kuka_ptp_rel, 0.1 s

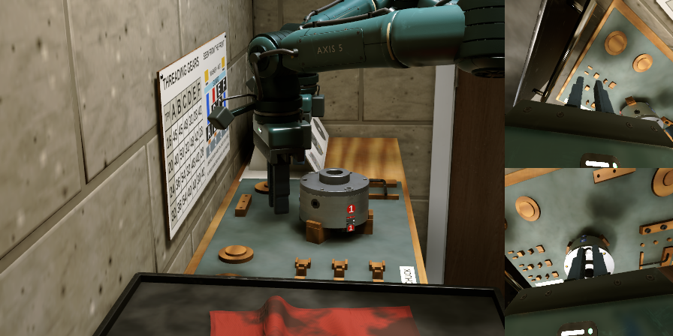R joints 105 7 -111 70 110 -78 57, 526 -13 151, 0 -1 -100, 2 -100 1, 14. L joints 112 44 -117 84 107 -81 55, 527 280 168, 0 0 -100, 36 -93 0, 21. Torso joints 427. Base. Camera 406 1196 505, 16 -94 -30, -99 -16 -3

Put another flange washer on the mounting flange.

R: PTP_REL {A1 -0.64, A2 -0.46, A3 -0.18, A4 0.22, A5 -0.50, A6 0.63, A7 0.72}
R: GRIP(0.4)
L: PTP_REL {A1 0.01, A2 0.06, A3 0.00, A4 0.03, A5 -0.01, A6 0.02, A7 -0.03}
